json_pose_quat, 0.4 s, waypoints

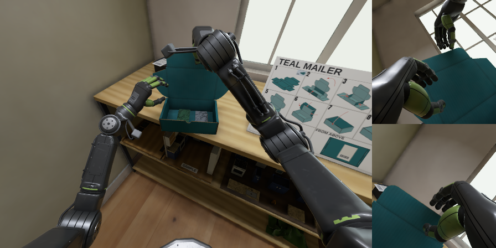R 638 -62 1142, 68 1 -74, 74 0 68, 38, tips 15 20 124, 21 73 126, 4 73 126, -13 74 121, -27 76 109. L 603 64 1014, 67 -68 -31, -22 22 -95, 40, tips 15 -19 124, 21 -74 125, 4 -74 125, -12 -75 122, -27 -77 109. Base. Camera 104 -3 1321, 72 -3 -70, -4 -100 0
{"right": {"position": [0.638, -0.062, 1.142], "rotation": [0.254, 0.658, 0.660, 0.261], "gripper": 0.038, "thumb": [0.015, 0.020, 0.124], "index": [0.021, 0.073, 0.126], "middle": [0.004, 0.073, 0.126], "ring": [-0.013, 0.074, 0.121], "little": [-0.027, 0.076, 0.109]}, "left": {"position": [0.603, 0.064, 1.014], "rotation": [0.224, -0.308, 0.748, -0.544], "gripper": 0.040, "thumb": [0.015, -0.019, 0.124], "index": [0.021, -0.074, 0.125], "middle": [0.004, -0.074, 0.125], "ring": [-0.012, -0.075, 0.122], "little": [-0.027, -0.077, 0.109]}, "base": [0.000, 0.000, 0.000]}

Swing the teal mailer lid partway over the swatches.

{"right": {"position": [0.670, -0.073, 1.135], "rotation": [0.253, 0.658, 0.660, 0.260], "index": [0.021, 0.074, 0.126]}, "left": {"position": [0.623, 0.042, 1.013], "rotation": [0.223, -0.308, 0.748, -0.543]}}
